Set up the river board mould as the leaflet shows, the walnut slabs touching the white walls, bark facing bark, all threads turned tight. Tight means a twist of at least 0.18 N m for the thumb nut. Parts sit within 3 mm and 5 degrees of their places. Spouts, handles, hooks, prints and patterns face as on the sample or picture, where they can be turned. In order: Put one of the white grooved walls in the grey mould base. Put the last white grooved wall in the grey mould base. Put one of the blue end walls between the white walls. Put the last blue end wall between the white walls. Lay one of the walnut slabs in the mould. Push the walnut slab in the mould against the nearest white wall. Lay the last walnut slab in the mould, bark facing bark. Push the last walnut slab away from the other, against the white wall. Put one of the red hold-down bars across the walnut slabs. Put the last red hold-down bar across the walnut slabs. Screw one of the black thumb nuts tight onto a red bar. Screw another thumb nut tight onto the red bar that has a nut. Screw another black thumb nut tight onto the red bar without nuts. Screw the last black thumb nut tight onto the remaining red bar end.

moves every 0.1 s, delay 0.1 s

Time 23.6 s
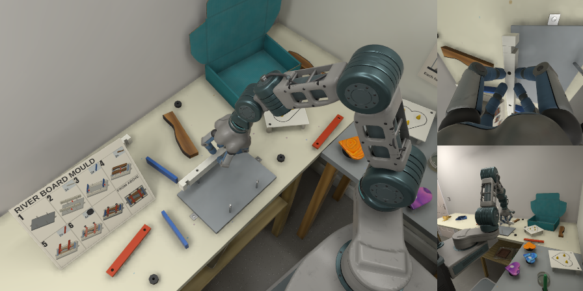C556 R504740405470595509499509400028t500476655i524500656m500523655r479500654e571631373

R500505500t501524487i457495465m504465475r525494487
R500505500i457495464m504466475r525494486
R500505500i457495464m504466475r525494486
R500505500i457495464m504466475r525494486
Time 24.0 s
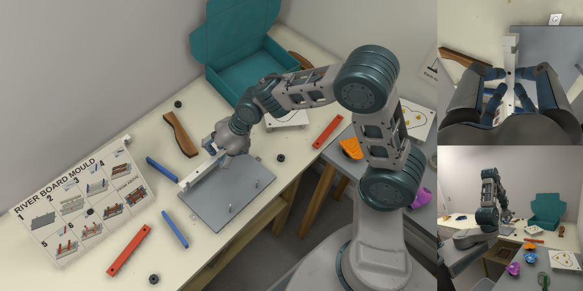C556 R504743405470595509499509400027t500476655i524500655m500523655r479500654e570632374

R500505499t501524487i457495464m504466475r525494487
R500505499t501524487i457495464m504466475r525494487
R500505500t501524487i457495464m504466475r525493487
R500505500t501524487i457495464m504466475r525493487
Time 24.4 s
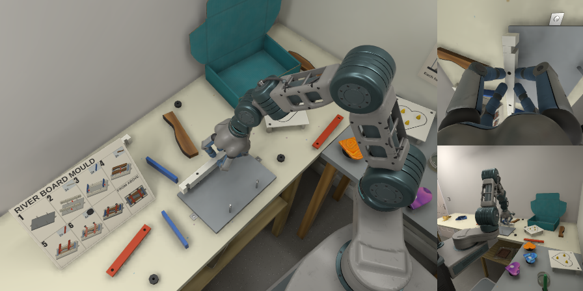C556 R504745405470595509499509400027t500476655i524500655m500523655r479500654e569633374

R500504500t501524487i457495464m504466475r525493487
R500504500t501524487i457495464m504466475r525493487
R500505500t501524487i457495464m504466476r525493487
R500505500t501524487i457495464m504466476r524493487
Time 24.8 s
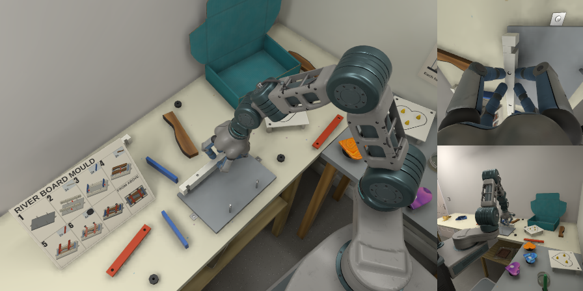C556 R504747405470595509499509400027t500476655i524500655m500523655r479500655e567634375

R501505500t501524487i457495464m504466476r524493487
R500505500t501524487i457495464m504466476r524493487
R500505500t501524487i457495464m504466476r524493487
R500504500t501524487i457495464m504466476r524493487
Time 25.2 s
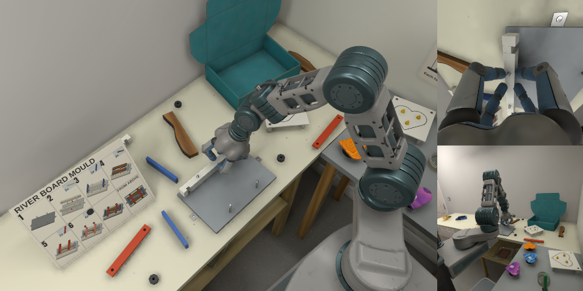C556 R504750405470595509499509400027t500476655i524500655m500523655r479500655e566635376

R500505500t501524487i457495464m504466476r524493487
R500505500t501524487i457495464m504466476r524493487
R500504500t501524487i456495463m504466476r524493487
R500499500t501523487i459494467m504466476r524493487
